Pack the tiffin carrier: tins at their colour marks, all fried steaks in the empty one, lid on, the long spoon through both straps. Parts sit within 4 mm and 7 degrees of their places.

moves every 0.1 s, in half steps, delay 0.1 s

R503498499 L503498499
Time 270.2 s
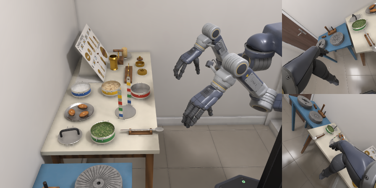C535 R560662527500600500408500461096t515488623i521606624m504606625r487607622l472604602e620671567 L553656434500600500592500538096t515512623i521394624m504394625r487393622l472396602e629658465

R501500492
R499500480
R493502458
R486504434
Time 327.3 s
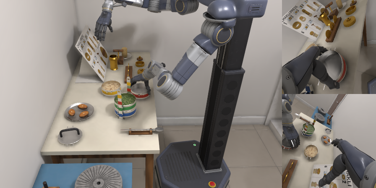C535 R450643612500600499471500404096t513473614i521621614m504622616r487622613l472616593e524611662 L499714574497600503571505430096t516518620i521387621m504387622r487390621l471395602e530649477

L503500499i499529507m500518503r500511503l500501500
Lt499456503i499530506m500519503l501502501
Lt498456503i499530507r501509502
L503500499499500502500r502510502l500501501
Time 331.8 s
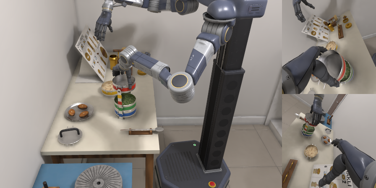C535 R449643612500600499471500404096t513473614i521621614m504622616r487622613l472616593e524611662 L479675528502600504540503409096t516516621i521387620m504386622r487390621l472397603e538630444

L503562499t497464503m501522503r503517504
L503558499
L504542500
L505526498
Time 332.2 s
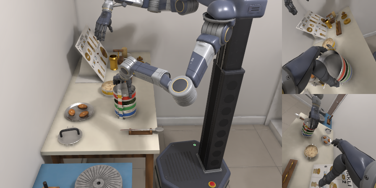C535 R449643612500600499471500404096t513473614i521621614m504622616r487622613l472616593e524611662 L479688528502600504540503408096t516516621i521387620m504386622r487390621l472397603e540635446

L503518497
L503514499500500500500
hold
L503500499
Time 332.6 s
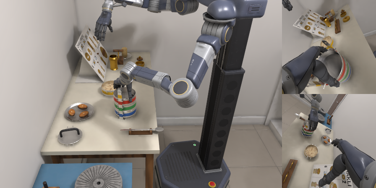C535 R449643612500600499471500404096t513473614i521621614m504622616r487622613l472616593e524611662 L479692529502600504540503408096t516516621i521387620m504386622r488390621l472397603e541637447

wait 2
L503500499t498482503i499518505m500511502r501509502
Lt501500500i500500501m500500501r500500501
Lt500502499i500499499m500499499r500499499l500499499
Lt499503498i500499499m500498498r500498499l500497498
Lt499503498i500498498m500497497r500497498l500497498
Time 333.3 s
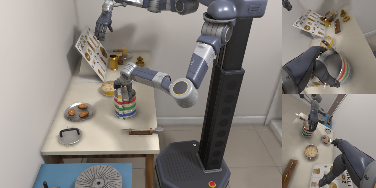C535 R449643612500600499471500404096t513473614i521621614m504622616r487622613l472616593e524611662 L479692529502600504540503408096t516519620i521384619m504384622r487388620l472398603e541637447

Lt499505496i500494495m500494494r501493495l500488492
Lt499509494i500494495r500490492l500489492
Lt499506496i500497497m500497497r500493494
Lt500503498r500497497l500495496
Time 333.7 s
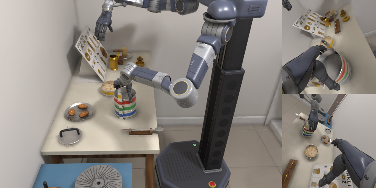C535 R449643612500600499471500404096t513473614i521621614m504622616r487622613l472616593e524611662 L479692529501600504540503408096t515527615i522378614m504378616r488379613l473388597e541637447

Li500501501m500501501l499496496
Ll499495496
Lm500501500
hold
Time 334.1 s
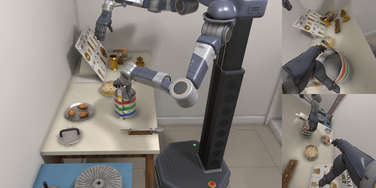C535 R449643612500600499471500404096t513473614i521621614m504622616r487622613l472616593e524611662 L479692529501600504540503408096t515528614i522379615m504379616r488378612l472384593e541637447

hold
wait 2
L503486499
L502470496
L499448487500496500500e496474483
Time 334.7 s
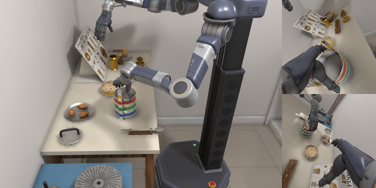C535 R449643612500600499471500404096t513473614i521621614m504622616r487622613l472616593e524611662 L479689528501600504540503408096t515528614i522379615m504379616r488378612l472383593e541636446

L496432472500490500500e499466476
L481430451499482502500e505466472
L461442437497474501500
L431464446496470500500
